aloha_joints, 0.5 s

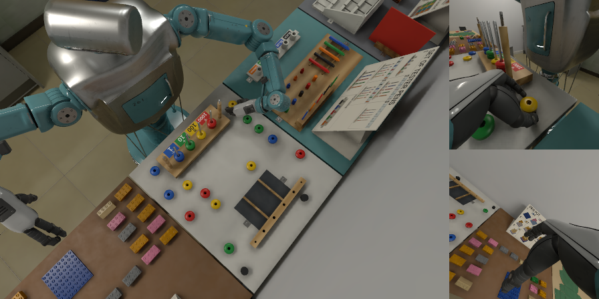R joints 30 114 25 105 113 -88 24, 394 -408 1218, 0 0 -100, 100 0 0, 96, tips 15 -12 123, 21 106 124, 4 106 125. L joints 62 54 -61 93 118 -101 -48, 348 260 835, -63 10 -77, 16 99 0, 28, tips 15 -17 124, 15 -77 126, 6 -44 74. Torso joints 219. Base. Camera 709 -135 1882, -22 21 -95, 68 73 1
[1.086, 0.950, -1.063, 1.621, 2.067, -1.756, -0.846, 0.29, 0.015, -0.017, 0.124, 0.015, -0.077, 0.126, 0.006, -0.044, 0.074, 0.516, 1.987, 0.440, 1.832, 1.968, -1.538, 0.415, 1.00, 0.015, -0.012, 0.123, 0.021, 0.106, 0.124, 0.004, 0.106, 0.125, 0.219, 0.000, 0.000, 0.000]

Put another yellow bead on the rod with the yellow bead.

[1.086, 0.951, -1.062, 1.622, 2.066, -1.755, -0.845, 0.20, 0.015, -0.022, 0.124, 0.015, -0.069, 0.126, 0.006, -0.044, 0.074, 0.516, 1.987, 0.440, 1.832, 1.968, -1.538, 0.415, 1.00, 0.015, -0.012, 0.123, 0.021, 0.106, 0.124, 0.004, 0.106, 0.125, 0.219, 0.000, 0.000, 0.000]
